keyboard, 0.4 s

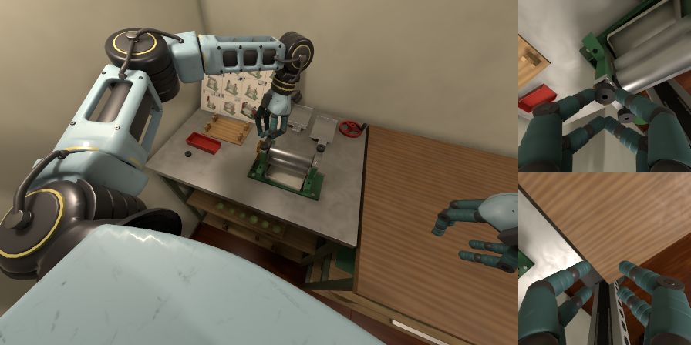R 384 346 81, 0 100 0, 52 0 -86, 32, tips 19 -24 131, 19 24 131, -19 24 131, -19 -25 131. L 21 383 406, -26 95 -18, 55 0 -84, 18, tips 19 17 130, 19 -17 131, -19 -5 126, -19 5 126. Base. Head 29 56. Camera 561, 0 83 56, 100 0 0

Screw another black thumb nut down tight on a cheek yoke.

R> x1 L> d2 w13 e51 x15 thumb 0 1 1 index 0 -1 1 middle 0 -2 1 ring 0 2 1
